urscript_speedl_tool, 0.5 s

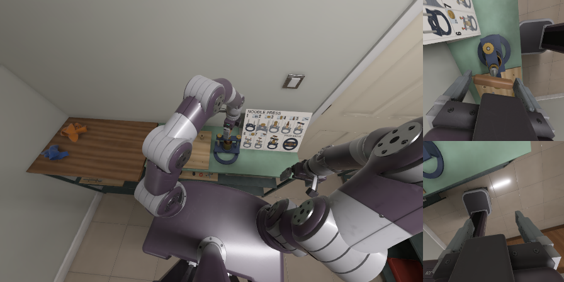R 357 605 171, 0 100 0, 97 0 -23, 94. L 104 651 468, 0 100 0, -47 0 -88, 94. Camera 936, 0 85 52, 100 0 0

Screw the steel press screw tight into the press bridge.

speedl(in_tool([0.000, 0.000, 0.000, 0.00, 0.00, 0.00]), a=5) # right
rq_move(0) # right
speedl(in_tool([-0.051, 0.023, -0.002, 0.00, 0.00, 0.00]), a=5) # left
rq_move(0) # left
